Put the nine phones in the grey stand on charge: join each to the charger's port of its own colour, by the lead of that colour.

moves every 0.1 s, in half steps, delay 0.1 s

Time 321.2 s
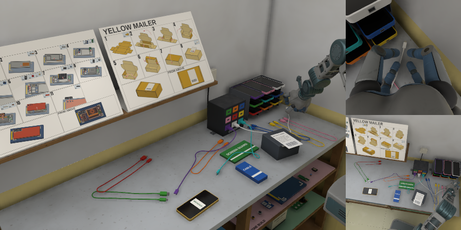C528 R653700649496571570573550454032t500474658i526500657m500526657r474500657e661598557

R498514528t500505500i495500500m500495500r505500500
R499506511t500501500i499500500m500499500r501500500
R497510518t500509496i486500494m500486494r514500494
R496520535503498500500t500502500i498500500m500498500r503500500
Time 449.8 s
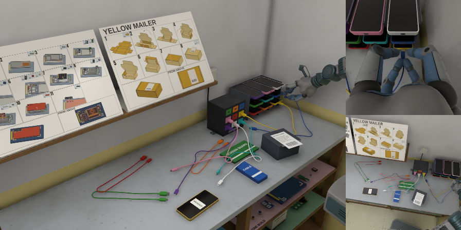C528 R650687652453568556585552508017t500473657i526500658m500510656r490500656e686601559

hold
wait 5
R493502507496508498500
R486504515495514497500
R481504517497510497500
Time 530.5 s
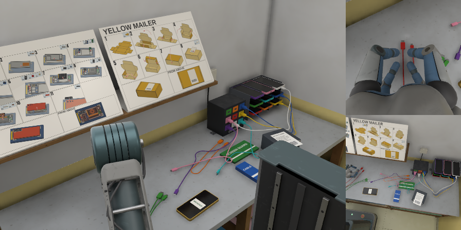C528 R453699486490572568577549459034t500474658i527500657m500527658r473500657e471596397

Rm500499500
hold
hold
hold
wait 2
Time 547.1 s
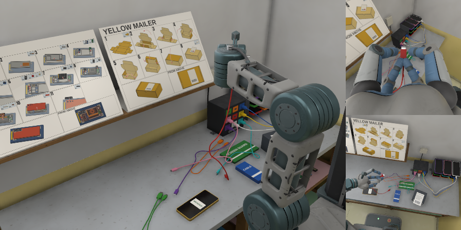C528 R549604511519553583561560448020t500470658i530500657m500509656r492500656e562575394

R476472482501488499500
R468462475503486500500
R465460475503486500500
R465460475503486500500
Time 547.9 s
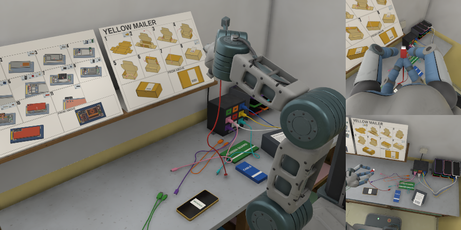C528 R535590501504550586569561462020t500470658i530500657m500509656r492500656e565576389

R470484476501496501500
R473486476
R473488479501498499500
R480490483501498499500
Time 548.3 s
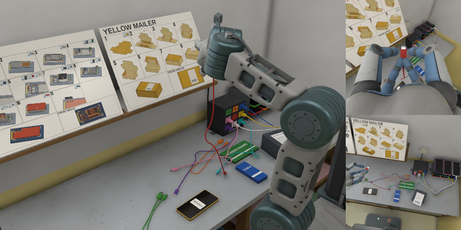C528 R529587496502550587570562463020t500470658i530500657m500509656r492500656e565575389

R487494488
hold
R497498500
hold
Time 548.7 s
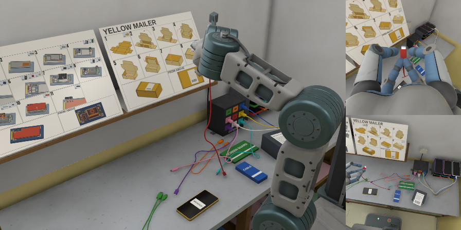C528 R527586494501549587570561464020t500470658i530500657m500509656r492500656e564575389

hold
hold
hold
hold
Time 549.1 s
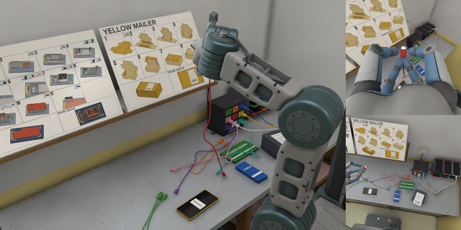C528 R527586494501549587570561464020t500470658i530500657m500509656r492500656e564575390

hold
hold
hold
hold
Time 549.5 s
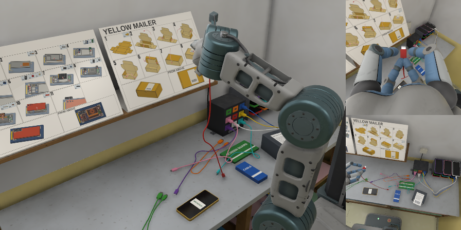C528 R527586494501549587570561464020t500470658i530500657m500509656r492500656e564575390

hold
hold
hold
hold
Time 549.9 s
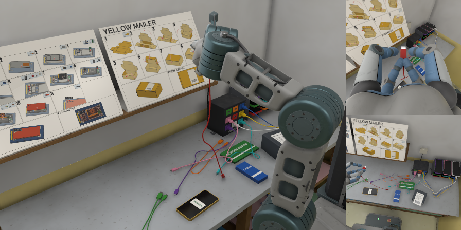C528 R527586494501549587570561464020t500470658i530500657m500509656r492500656e564575390

hold
hold
hold
hold
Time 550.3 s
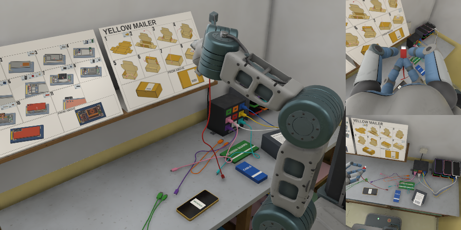C528 R527586494501549587570561464020t500470658i530500657m500509656r492500656e564575390

R500500500500498500500
R500494494
R499490490501496501500
R499486487
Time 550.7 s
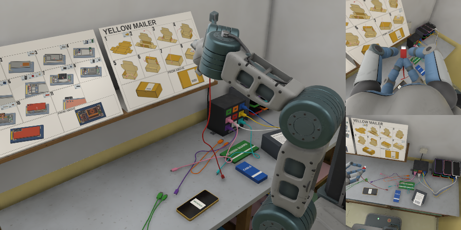C528 R527585494500549587571561465020t500470658i530500657m500509656r492500656e564575389

R499486487500496500500
R498486489500496500500
R499486490500496500500
R501488489500496500500
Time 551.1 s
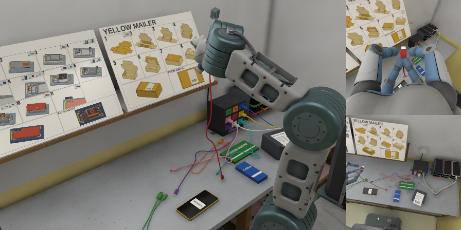C528 R526582491497549587572562468020t500470658i530500657m500509656r492500656e566575388

R499488487500496500500
R499488490500496500500
R499492493
R500496497500498500500
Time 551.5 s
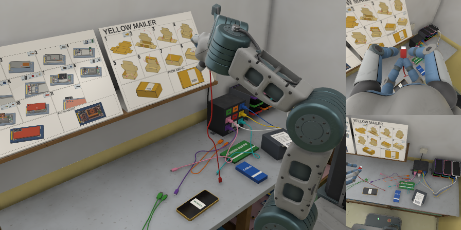C528 R526579489495549587573562470020t500470658i530500657m500509656r492500656e567575387

hold
R501500499
hold
hold
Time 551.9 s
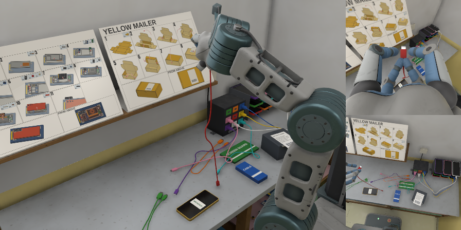C528 R526579489494549587573562470020t500470658i530500657m500509656r492500656e567575387

hold
hold
hold
hold
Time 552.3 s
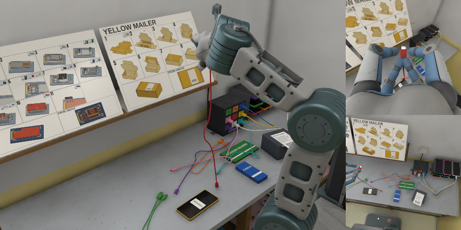C528 R526579489494549587573562470020t500470658i530500657m500509656r492500656e567575387

hold
hold
hold
hold
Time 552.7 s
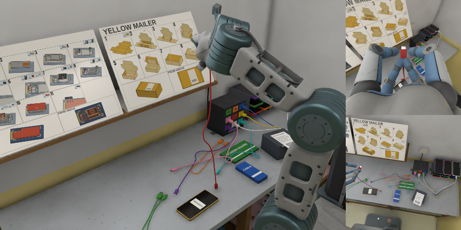C528 R526579489494549587573562470020t500470658i530500657m500509656r492500656e567575387

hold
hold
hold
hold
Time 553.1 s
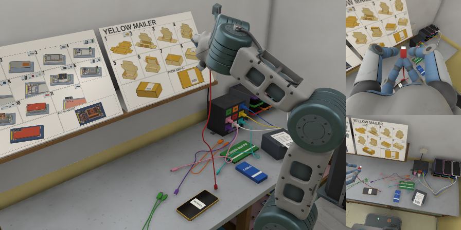C528 R526579489494549587573562470020t500470658i530500657m500509656r492500656e567575387

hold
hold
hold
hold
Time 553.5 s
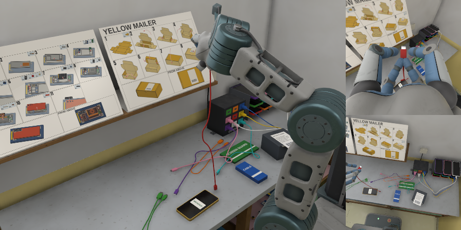C528 R526579489494549587573562470020t500470658i530500657m500509656r492500656e567575387

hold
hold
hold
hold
R513498515500506500500
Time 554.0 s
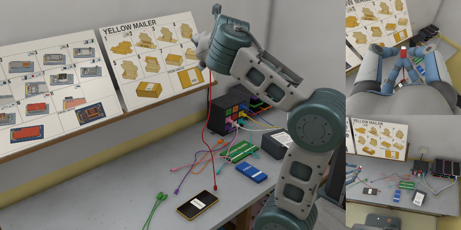C528 R526579489494549587573562470020t500470658i530500657m500509656r492500656e567575387

R529498530500512500500
R537498542500514500500
R540498542500514500500
R541498544500516500500
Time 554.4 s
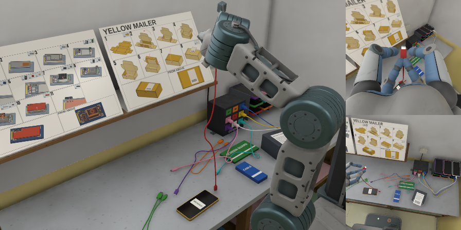C528 R533579495501549587570562464020t500470658i530500657m500509656r492500656e565575389

R541502546500516500500
R542504548500514500500
R545506548500512500500
R545508548500510500500
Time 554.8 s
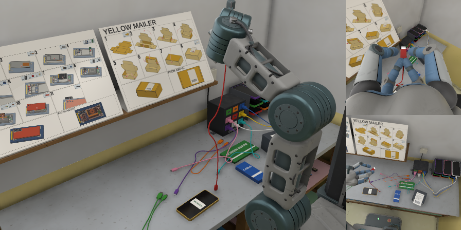C528 R542579505511549586566562457020t500470658i530500657m500509656r492500656e561575395

R544512549500508500500
R544512549500508500500
R544514549500508500500
R542520548500506500500
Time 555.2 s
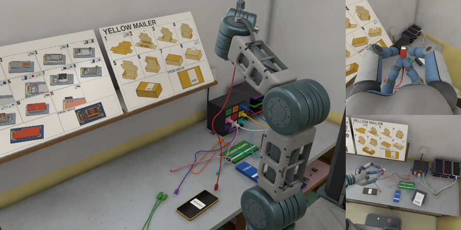C528 R552582516516550585563561452020t500470658i530500657m500509656r492500656e560575400

R541524549499504501500
R537528548499502501500
R537534548
R534538545499498499500
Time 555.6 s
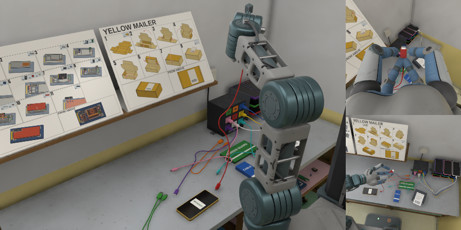C528 R560588526519551584561561450020t500470658i530500657m500509656r492500656e559575405

R531542544497496500500
R526546541497494503500
R524550540497492503500
R522552537497490500500
